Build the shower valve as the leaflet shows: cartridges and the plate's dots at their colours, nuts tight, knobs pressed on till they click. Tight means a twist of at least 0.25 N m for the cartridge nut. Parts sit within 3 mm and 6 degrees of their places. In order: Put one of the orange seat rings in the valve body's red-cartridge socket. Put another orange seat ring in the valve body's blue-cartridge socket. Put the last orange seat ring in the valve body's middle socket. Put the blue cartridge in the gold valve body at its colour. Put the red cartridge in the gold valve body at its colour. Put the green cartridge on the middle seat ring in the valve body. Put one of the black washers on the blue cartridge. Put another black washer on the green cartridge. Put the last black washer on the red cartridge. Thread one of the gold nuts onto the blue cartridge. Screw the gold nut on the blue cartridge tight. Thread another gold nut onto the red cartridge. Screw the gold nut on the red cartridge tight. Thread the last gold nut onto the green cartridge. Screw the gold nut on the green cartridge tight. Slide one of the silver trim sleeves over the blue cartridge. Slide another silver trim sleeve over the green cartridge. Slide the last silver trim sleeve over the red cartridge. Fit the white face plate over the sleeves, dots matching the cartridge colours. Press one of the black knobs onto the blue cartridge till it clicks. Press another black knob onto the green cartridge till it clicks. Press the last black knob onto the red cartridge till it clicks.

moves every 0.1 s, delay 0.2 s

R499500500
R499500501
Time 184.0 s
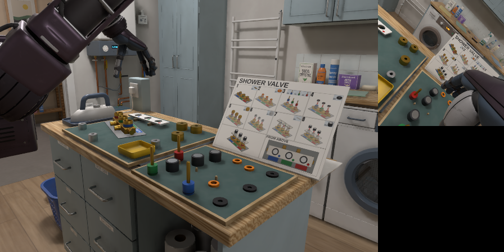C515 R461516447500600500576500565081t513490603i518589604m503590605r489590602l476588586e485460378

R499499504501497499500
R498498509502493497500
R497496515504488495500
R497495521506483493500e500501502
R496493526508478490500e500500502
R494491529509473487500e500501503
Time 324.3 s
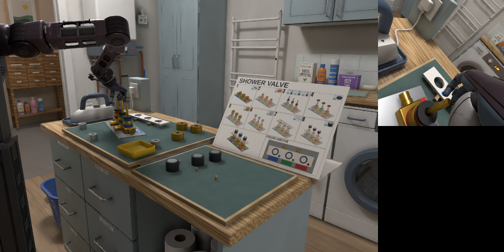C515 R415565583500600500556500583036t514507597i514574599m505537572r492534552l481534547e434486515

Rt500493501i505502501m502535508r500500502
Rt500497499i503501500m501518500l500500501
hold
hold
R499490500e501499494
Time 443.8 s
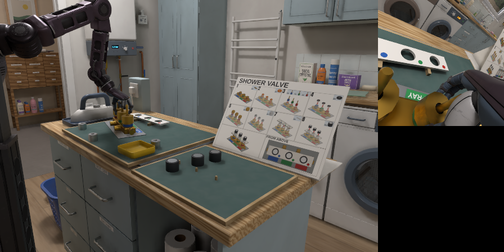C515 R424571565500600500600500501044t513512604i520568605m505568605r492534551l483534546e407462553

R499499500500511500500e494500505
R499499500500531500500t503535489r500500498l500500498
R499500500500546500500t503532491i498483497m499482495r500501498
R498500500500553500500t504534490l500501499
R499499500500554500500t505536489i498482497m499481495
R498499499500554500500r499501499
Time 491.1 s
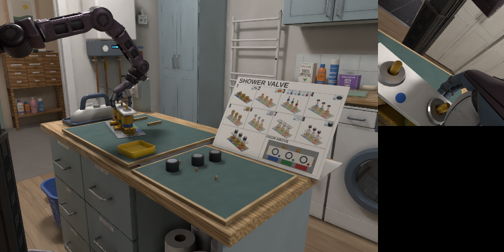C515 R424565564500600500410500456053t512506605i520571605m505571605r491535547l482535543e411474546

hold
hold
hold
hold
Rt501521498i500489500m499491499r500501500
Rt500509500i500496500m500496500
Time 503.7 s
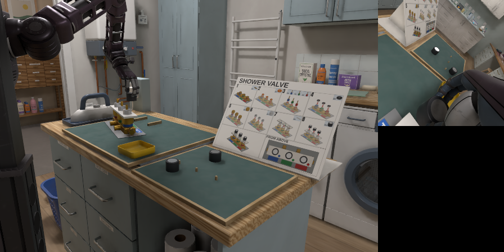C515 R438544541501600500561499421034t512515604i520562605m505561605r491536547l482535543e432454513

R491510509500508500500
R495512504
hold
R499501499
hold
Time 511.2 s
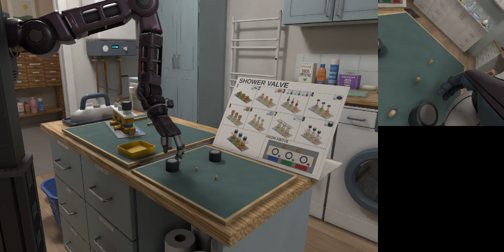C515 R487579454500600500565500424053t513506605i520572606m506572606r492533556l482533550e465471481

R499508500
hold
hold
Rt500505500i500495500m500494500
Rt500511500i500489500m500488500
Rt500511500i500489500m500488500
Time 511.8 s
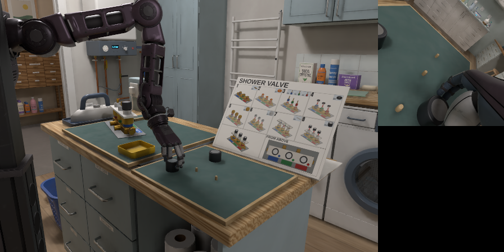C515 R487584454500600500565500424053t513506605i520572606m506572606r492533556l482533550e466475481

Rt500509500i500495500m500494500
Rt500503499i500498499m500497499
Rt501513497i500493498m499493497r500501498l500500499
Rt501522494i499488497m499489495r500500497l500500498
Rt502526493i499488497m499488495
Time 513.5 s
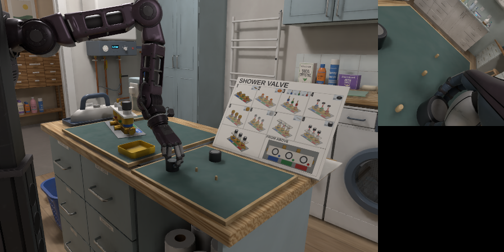C515 R487585454500600500565500424035t513515604i521562605m505562605r492534548l482534544e466476481

R499489501
R498478502r499501499l500501499
R495465506
R490457513
R485459523500497500500
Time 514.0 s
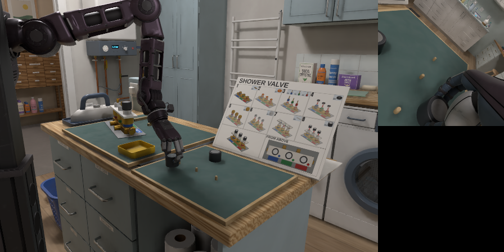C515 R486577455500600500565500424035t513515604i520562605m505562605r491535547l482535543e464468481

R481466532500494500500e476466514
R477475540500491500500e478475516
R474482545500490500500e480481516
R472485548500490500500e481485515
R471487548500491501500e481487516
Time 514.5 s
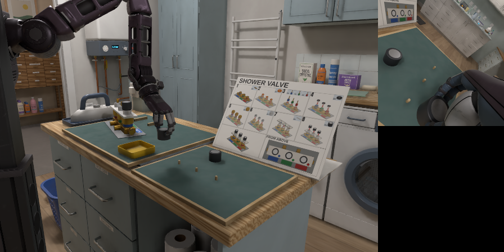C515 R477561471501600500573499432035t513515604i520562605m505562605r491535547l482535543e453452487

R471486548501491501500e481488515
R471487548501491500500e483490513
R472487548500491500500e494495502
R472487548500491501500e505502494
R473486548501492501500e505503497
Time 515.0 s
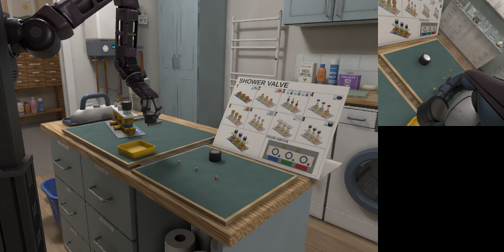C515 R463555495501600500583499444035t513515604i520562605m505562605r491535547l482535543e444447494

R472487548501492500500
R471487548500491500500
R471487549500491500500
R472486548501491500500
R472486548501491500500e480500521
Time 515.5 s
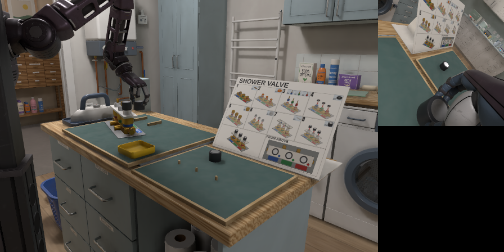C515 R450548519501600499590499457035t513515604i520562605m505562605r491535547l482535543e442448498

R472486548501491501500e478500522
R472486548501491501500
R472486548501491500500
R472487547501491500500
R474488544500490500500
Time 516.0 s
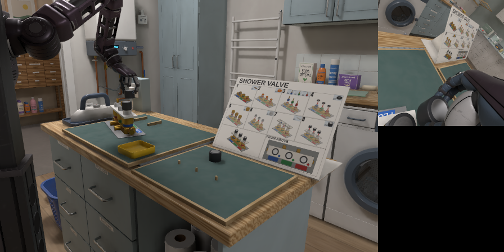C515 R436541544500600500596500471035t513515604i520562605m505562605r491535547l482535543e431448509

R476491541500490500500
R480503535501493500500
R484516528
R490522517501498500500
R496521506e500518510
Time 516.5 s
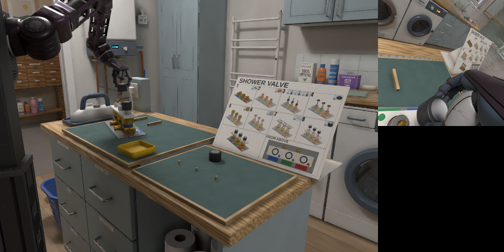C515 R425541563500600500599499483035t513515604i520562605m505562605r491535547l482535543e420454519

R499512500
hold
hold
hold
R500500499
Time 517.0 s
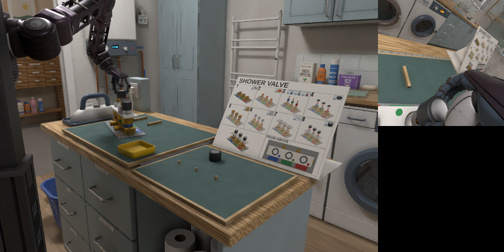C515 R424547565500600500599500484035t513515604i520562605m505562605r491535547l482535543e420458522

R500503498
R501508497500501501500
R500511497
R500513499e504510504
R499513499t503525493i497486497m500487496r500501500e505512504
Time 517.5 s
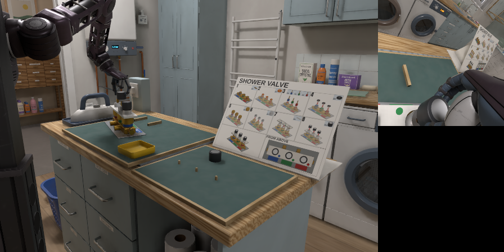C515 R424550565500600500599500484035t513515604i520562605m505562605r491535547l482535543e420460523

R499512499e506513504
R499510499e504510503
R499507499
R499505499
R499504499
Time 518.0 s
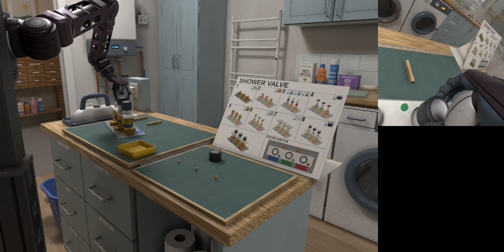C515 R424556565500600500599500484035t514515604i519562605m505562605r491536547l482535543e422465525

R500504499t500526493i499486497
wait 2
R499502500
R499500500
R499498500
R499497499
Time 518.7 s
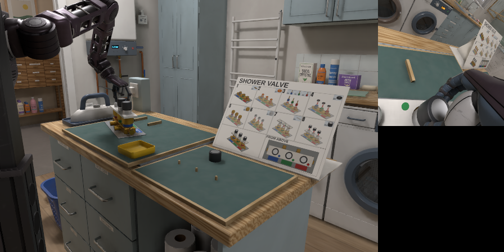C515 R424556565500600500599500483035t514515604i519562605m505562605r491536547l482535543e422465525

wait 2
Rt499520495i499490498m500491497
Rt500507499i500496499m500497499
Rt500499500i500501500m500501500
Rt500497500i500503500m500503500
Rt500495500i500505500m500505500
Rt499491500i500510500m500509500r500500503l501498502
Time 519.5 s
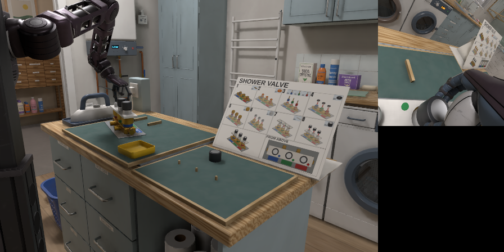C515 R424556565500600500599500483038t514513604i519564605m505563605r491536547l482535543e422465525

R500499499t499494500i500507500m500507500r500499503l501498503
Rt499497500i500503500r500498506l500498505
R500498499m500501500r500500504
R500489498t500501500i501499500r500500503l500500502
R503480495t499500500i501501500m500501500r500500502l501500501
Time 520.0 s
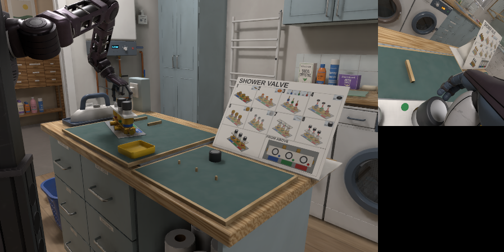C515 R424555565500600500599500484053t513506604i519572605m505572605r491534551l482533547e422465524

R513475485t500499500l501500501
R525477475t500499500i500501500
R536488466r500500501l500500501
R540500461r500500501l500500501
R541507459500500499500l500500501e528492472
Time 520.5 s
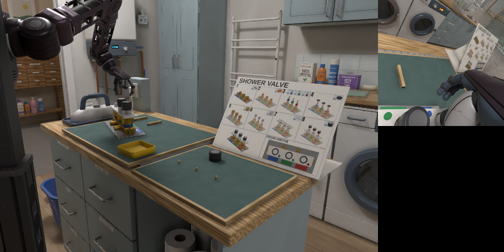C515 R431546558499600500599501484054t513506604i520572605m505573605r491534554l482533549e432457515

R541508460e523491472
R542507459e525494470
R541507459e526497469
R542508459e526500467
R542508459e522500468
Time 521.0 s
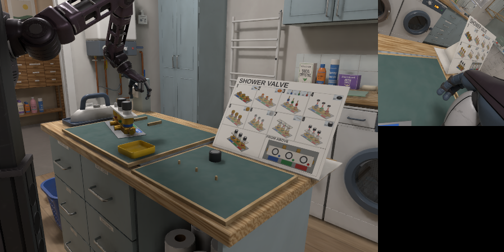C515 R452549539499600501599501484054t513506605i520572605m505573605r491534555l482533550e446454500

R541508460e515497472
R541507460e509494477
R542507460e506495480
R542507460e506496482
R542508460e506499484
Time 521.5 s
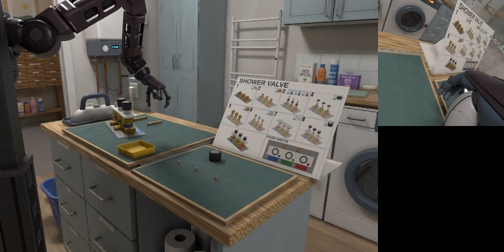C515 R473554518499600501599501484054t513506604i520572605m505573605r491534555l482533550e453452486

R542507460
R542507460
R542507460
R542508460
R541507461
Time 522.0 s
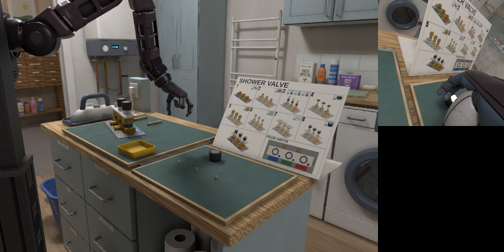C515 R495558499500600501599501484054t513506605i520572605m505573605r491534555l482533550e457453478

R541507461
R540510462
R535520466
R526529474
R515530486
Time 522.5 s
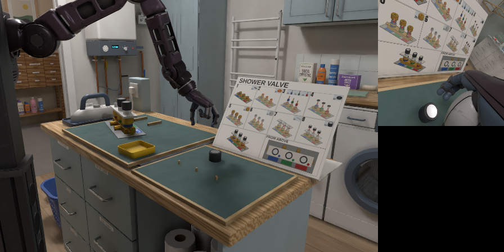C515 R516563479500600500599501484054t513506605i520572605m505573605r491534555l482533550e463461471

R505524495
R500513500
R498505501
hold
hold
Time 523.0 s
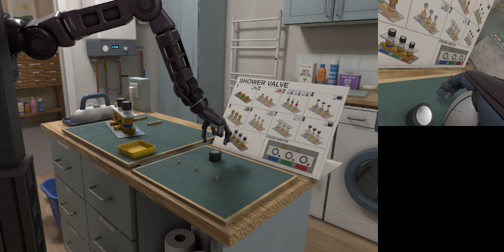C515 R521574473500600500599500484054t513506604i520572605m505573605r491534555l482533550e468471469

R499506501
R499512501
R499518501
R499520501
R498519501
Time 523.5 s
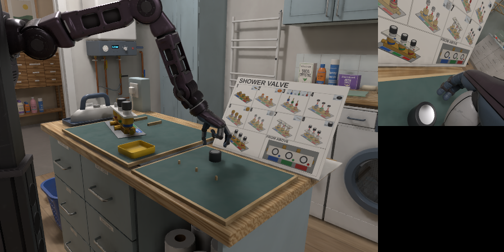C515 R521577474500600500599500484054t513506605i520572605m505573605r491534555l482533550e469475469

R499514501
R499508500
hold
hold
Rt500506500i500494500m500494500
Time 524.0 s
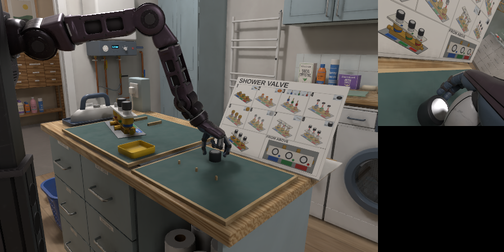C515 R522585474500600500599500484054t513506604i520572605m505573605r491534555l482533550e470481470

Rt500512500i500488500m500488500
Rt500512500i500488500m500488500
Rt500502500i500499500m500499500
Rt501509498i499497499m500497498r500500499l500500499
R498499501t501520496i499492498m500493497r500500498l501500498
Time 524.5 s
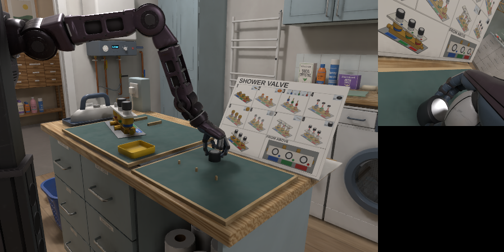C515 R522585474500600500599500484038t513513605i520564606m505564606r491534555l482533550e470481470

Rt502525493i499488497m500488496
Rt502523494i499488498r500500498l501500498
R499499500t502524493i498486497m500487496r500500498l501500498
Rt502520495i498487498m500488497r500500498
Rt501516496i499489498m500491498r500500498l500500498
Rr500500498l500500498
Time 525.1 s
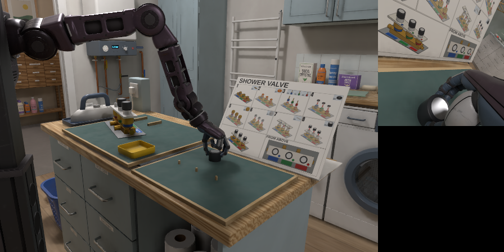C515 R521585474500600500599500484035t513516604i520564605m505563605r492534552l483533547e470480470

R499494501t501518496i499490498r500500498
R498484501r500500498l500501498
R493472505
R485463513
R475463524500498500500t502519496r500501498l500501499
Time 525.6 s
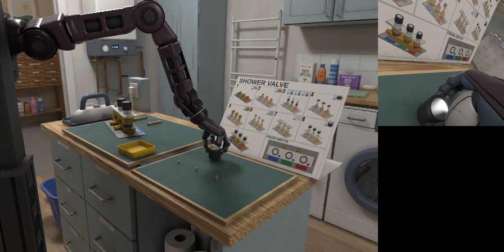C515 R521579474500600500599500484035t512515604i520563605m505563605r492534549l482533544e469475469

R466472534500494501500t502522495i499489498m500490498
R460481540500492501500t503524494i499487498m500489497
R459485542500492500500t503525493i498487497m499488496r500501499l500501500
R459486542500492500500m499488496
R458486542500493501500
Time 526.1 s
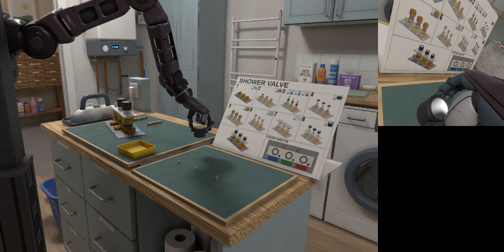C515 R505566490500600500600500492035t513515604i521563605m505563605r492535547l482535543e463461471

R458486541500493501500
R457487542500493500500
R458487542500493500500e496498514
R459487542500493500500
R459487542500493501500
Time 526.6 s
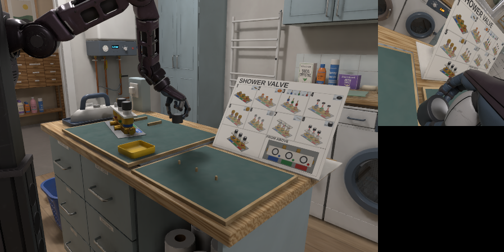C515 R485559511500600500600500505035t513516604i520563605m504563605r492536547l482535543e460457476

R458487542501493501500
R458486541501494501500
R459486541501494500500e500514518
R459486541500493500500e492507527
R459486542500493500500e480495536
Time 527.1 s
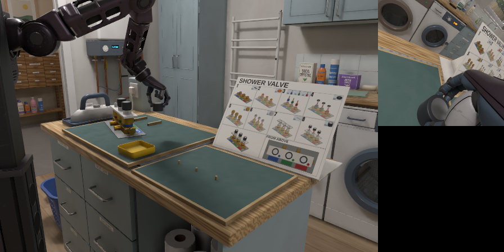C515 R465553532500600500599500516035t513516604i520563605m504563605r492536547l482535543e460462483

R458485543500493500500e468484542
R457486543501493500500t501525493i499486497m501489497e466485540
R457486543501493501500e468490535
R458486542501493501500
R459485542501493501500
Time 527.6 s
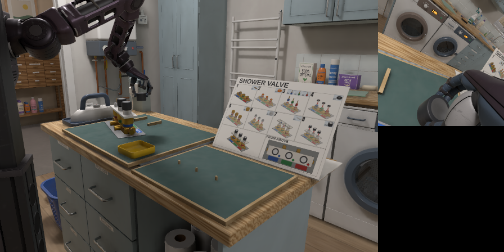C515 R443546555500600499596500528035t512516604i520563605m505563605r492536547l482535543e446457502

R458485542501493501500e471500526
R458485541501493501500e470502525
R458486540501492500500e468502524
R461493538501493500500
R467507532501494500500
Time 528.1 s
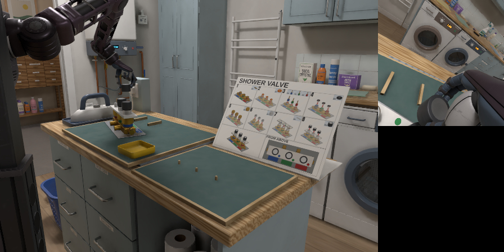C515 R424539574500600500592500538035t512516604i520563605m506563605r492536547l482535543e430457516

R477518523e483522519
R488523512e495524513
R497518503
Rt503521495i498488498m499490498
Rt503517496i499490498m499492498
